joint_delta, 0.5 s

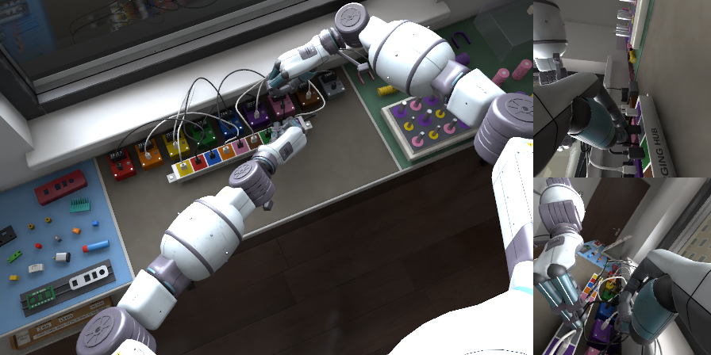R joints 73 36 -76 57 141 -66 -93, 774 -139 143, 0 47 -88, 1 88 47, 0, tips 24 50 134, 28 65 136, 9 56 79. L joints 53 27 -74 93 4 -21 -6, 716 -123 68, 79 -13 -60, -2 97 -24, 0, tips 17 -52 153, 24 -72 157, 9 -56 79. Torso joints 557. Base. Camera 148 151 1299, 34 -14 -93, -39 -92 0

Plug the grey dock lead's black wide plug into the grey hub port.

R503502500504499502502505t500481513i496520514m500499508 L507501495507507484499500t505507500i500501498m500501508 T499 B500500500
